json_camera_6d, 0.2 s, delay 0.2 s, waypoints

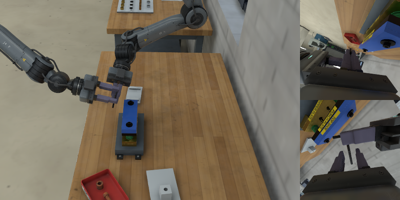R -131 -19 1228, 97 22 12, 17 -92 35, 36. L -137 -2 1275, -17 92 -35, 97 22 13, 5. Base. Camera 963, 2 -79 -62
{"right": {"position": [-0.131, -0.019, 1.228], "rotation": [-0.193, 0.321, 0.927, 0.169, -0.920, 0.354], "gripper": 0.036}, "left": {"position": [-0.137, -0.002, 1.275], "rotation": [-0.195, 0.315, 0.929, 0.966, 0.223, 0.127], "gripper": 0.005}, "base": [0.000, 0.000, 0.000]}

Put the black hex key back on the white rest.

{"right": {"position": [-0.132, -0.019, 1.228], "rotation": [-0.203, 0.315, 0.927, 0.174, -0.920, 0.350], "gripper": 0.000}, "left": {"position": [-0.137, -0.003, 1.275], "rotation": [-0.195, 0.315, 0.929, 0.966, 0.224, 0.127], "gripper": 0.000}, "base": [0.000, 0.000, 0.000]}
